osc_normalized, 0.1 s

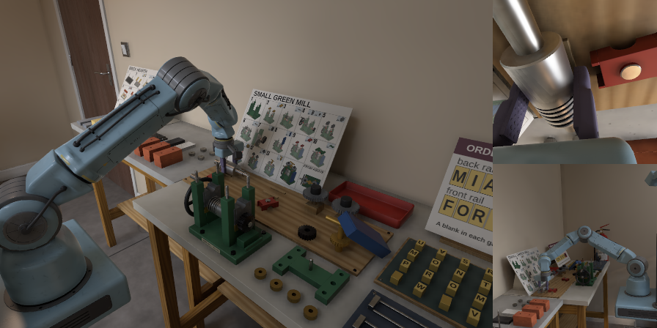R 653 96 881, 0 0 -100, -100 0 0, 43. Base. Camera 0 -670 1369, 64 64 -42, 71 -71 -1

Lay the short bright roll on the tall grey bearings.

[-0.012, -0.008, 0.106, 0.000, 0.000, 0.000, 0.09, 0.000, 0.000, 0.000]
